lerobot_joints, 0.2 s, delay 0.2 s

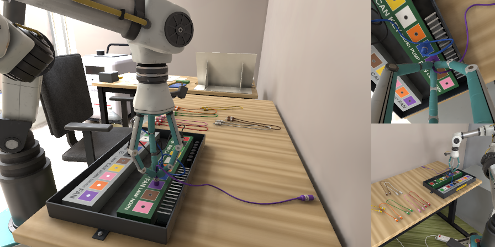R joints 59 121 -53 120 -74 75 -74, 328 -488 68, 0 -1 -100, -20 -98 1, 2, tips 0 -6 198, 6 5 198, -6 5 196. Torso joints 151. Base. Camera 187 -887 346, 44 82 -36, 89 -46 2
{"j1.pos": 59.4, "j2.pos": 121.0, "j3.pos": -53.3, "j4.pos": 120.1, "j5.pos": -73.8, "j6.pos": 74.8, "j7.pos": -73.9, "grip.pos": 1, "thumb_x.pos": 0.0, "thumb_y.pos": -6.5, "thumb_z.pos": 197.7, "index_x.pos": 6.2, "index_y.pos": 4.8, "index_z.pos": 198.3, "middle_x.pos": -5.8, "middle_y.pos": 4.6, "middle_z.pos": 195.9, "t1.pos": 150.7, "forward.pos": 0.0, "left.pos": 0.0, "turn_left.pos": 0.0}

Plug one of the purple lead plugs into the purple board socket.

{"j1.pos": 59.5, "j2.pos": 121.2, "j3.pos": -53.4, "j4.pos": 119.9, "j5.pos": -73.0, "j6.pos": 75.0, "j7.pos": -74.5, "grip.pos": 0, "thumb_x.pos": 0.0, "thumb_y.pos": -8.5, "thumb_z.pos": 197.7, "index_x.pos": 5.2, "index_y.pos": 2.7, "index_z.pos": 197.3, "middle_x.pos": -5.8, "middle_y.pos": 3.6, "middle_z.pos": 196.8, "t1.pos": 149.6, "forward.pos": 0.1, "left.pos": 0.0, "turn_left.pos": 0.0}
